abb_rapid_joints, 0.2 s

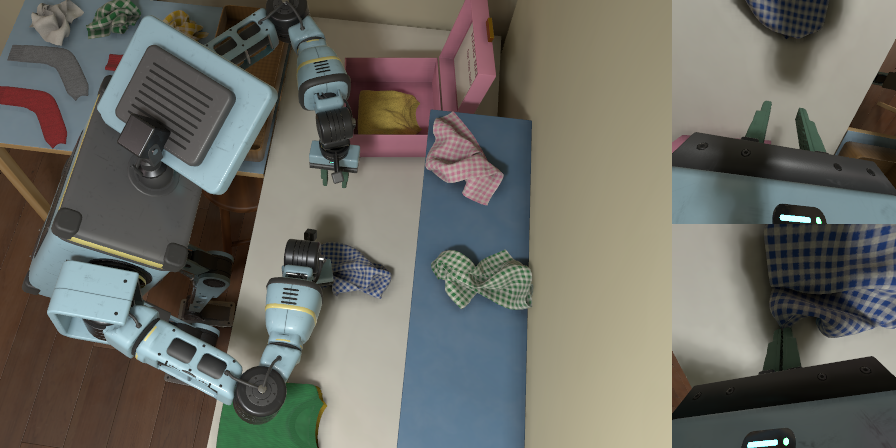R joints 109 24 -92 113 76 -86 -16, 427 -51 812, 5 3 -100, 96 26 5, 1. L joints 132 49 -100 118 98 -80 -23, 451 193 915, 1 -10 -100, -100 1 -1, 35. Torso joints 367. Base. Camera 578 -639 2399, -7 43 -90, 99 13 -1
T_ROB_R: MoveAbsJ [109.2,24.4,-92.3,112.8,75.5,-86.1,-16.2], vmax, fine, tool0;
T_ROB_R: g_MoveTo 1.2;
T_ROB_L: MoveAbsJ [132.1,49.4,-100.2,118.3,98.1,-80.2,-23.0], vmax, fine, tool0;
T_ROB_L: g_MoveTo 35.2;
Set_torso [367.3];
Set_base [0.0,0.0,0.0];

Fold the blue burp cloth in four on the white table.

T_ROB_R: MoveAbsJ [109.4,27.5,-92.6,115.5,76.5,-84.9,-14.0], vmax, fine, tool0;
T_ROB_R: g_MoveTo 0.5;
Set_base [-0.1,0.0,0.0];
